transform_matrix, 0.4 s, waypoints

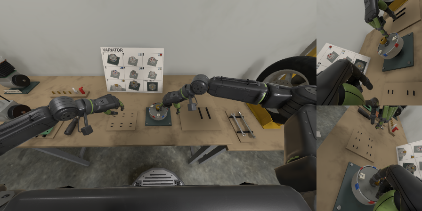R 433 -65 881, 0 0 -100, 25 97 0, 54, tips 15 -1 124, 15 94 125, 6 43 74, -10 40 66, -21 39 60. L 416 197 909, 30 -8 -95, -54 80 -24, 8, tips 15 -31 124, 15 -63 125, 6 -44 74, -10 -40 66, -21 -39 60. Base. Head -1 51. Camera 98 -1 1352, 62 -1 -78, -2 -100 0
right matrix: -0.968 0.250 0.003 0.433 0.250 0.968 0.001 -0.065 -0.002 0.002 -1.000 0.881; gripper: 0.054; thumb: 0.015 -0.001 0.124; index: 0.015 0.094 0.125; middle: 0.006 0.043 0.074; ring: -0.010 0.040 0.066; little: -0.021 0.039 0.060
left matrix: -0.783 -0.543 0.303 0.416 -0.589 0.804 -0.082 0.197 -0.199 -0.243 -0.949 0.909; gripper: 0.008; thumb: 0.015 -0.031 0.124; index: 0.015 -0.063 0.125; middle: 0.006 -0.044 0.074; ring: -0.010 -0.040 0.066; little: -0.021 -0.039 0.060
base: 0.000 0.000 0.000
head: -0.016 0.897

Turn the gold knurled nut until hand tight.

right matrix: -0.969 0.249 0.002 0.447 0.249 0.969 0.000 -0.043 -0.002 0.001 -1.000 0.881; gripper: 0.055; thumb: 0.015 0.000 0.125; index: 0.015 0.095 0.125
left matrix: -0.783 -0.543 0.304 0.416 -0.589 0.804 -0.081 0.197 -0.200 -0.243 -0.949 0.909; index: 0.015 -0.064 0.126
